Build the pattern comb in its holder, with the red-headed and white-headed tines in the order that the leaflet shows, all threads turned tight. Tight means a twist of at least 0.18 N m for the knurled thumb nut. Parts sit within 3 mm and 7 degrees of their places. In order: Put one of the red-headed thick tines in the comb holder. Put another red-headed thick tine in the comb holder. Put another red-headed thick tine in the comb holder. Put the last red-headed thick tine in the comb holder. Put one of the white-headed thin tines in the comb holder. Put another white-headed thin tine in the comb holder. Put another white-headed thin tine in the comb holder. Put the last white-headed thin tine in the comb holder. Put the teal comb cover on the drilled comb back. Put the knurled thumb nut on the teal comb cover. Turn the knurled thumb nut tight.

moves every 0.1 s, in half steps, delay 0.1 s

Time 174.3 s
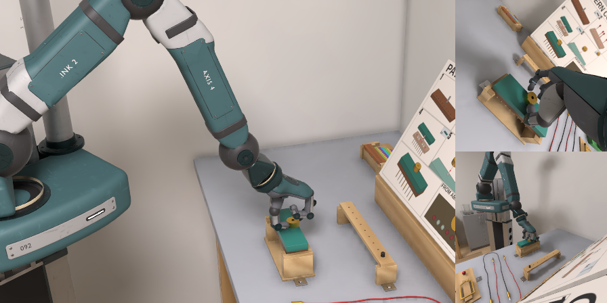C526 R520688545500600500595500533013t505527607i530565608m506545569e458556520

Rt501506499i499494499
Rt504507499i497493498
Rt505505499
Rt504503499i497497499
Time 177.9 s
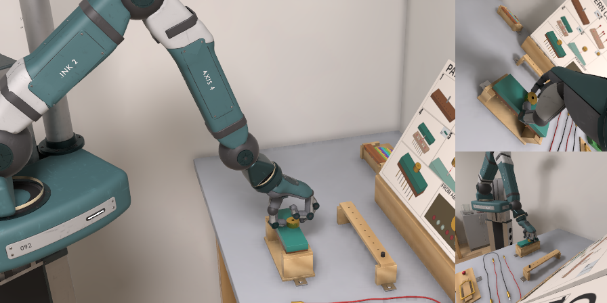C526 R520688545500600500595500533016t517526607i519568608m506545569e458556520

Rt486503500i513496500
Rt490504500i509495500
Rt496505499i503494499
Rt502506499i498494498
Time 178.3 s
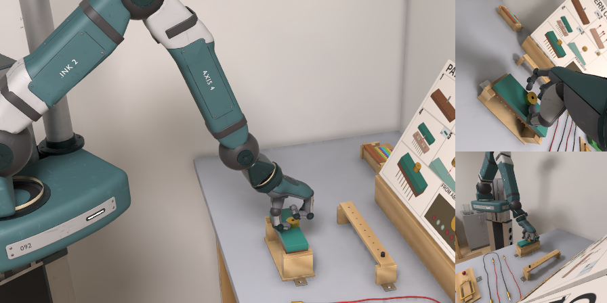C526 R520688545500600500595500533009t504530607i531563608m506545569e458556520

Rt504506499i496493498
R500500500t504504500i497496499
Rt504503500i497498500
Rt505502499i496498499
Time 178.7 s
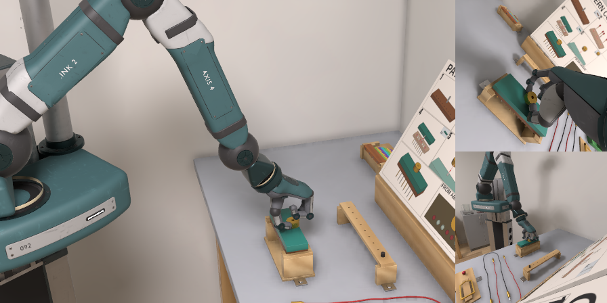C526 R520688545500600500595500533006t506532607i528560608m506545569e458556520

Rt506502499i495499499
Rt508501498i495499498
Rt509501498i494498498
Rt509501498i494497498
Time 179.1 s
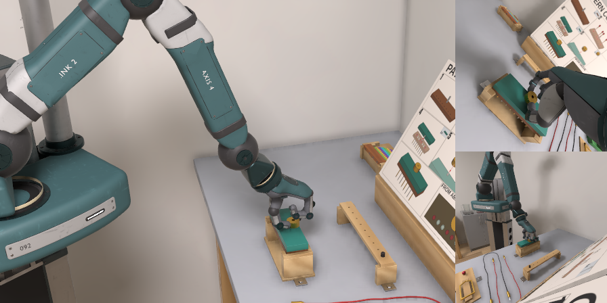C526 R520688545500600500595500533009t512531607i523565608m506545569e458556520

Rt508502498i495496498
hold
Rt503498499i499499499
Rt502497500i499503500
